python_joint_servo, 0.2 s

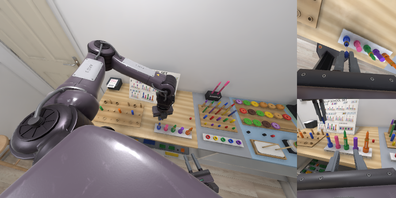R joints 23 62 -113 113 55 9 -144, 302 -104 143, 71 67 -22, 69 -73 0, 33. L joints 91 38 -110 113 -71 -6 26, 397 134 187, -1 -1 -100, 68 -74 0, 10. Torso joints 887. Base. Head 34 53. Camera 116 40 770, 50 34 -80, 55 -83 0
right.servo_j([0.409, 1.089, -1.979, 1.970, 0.963, 0.165, -2.515])
right.gripper.move(0.033)
left.servo_j([1.583, 0.665, -1.922, 1.964, -1.243, -0.110, 0.451])
left.gripper.move(0.010)
torso.move(0.887)
base.move(0.000, 0.000, 0.000)
head.move(0.587, 0.921)

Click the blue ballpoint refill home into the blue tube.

left.servo_j([1.564, 0.657, -1.931, 1.947, -1.228, -0.126, 0.441])
left.gripper.move(0.000)
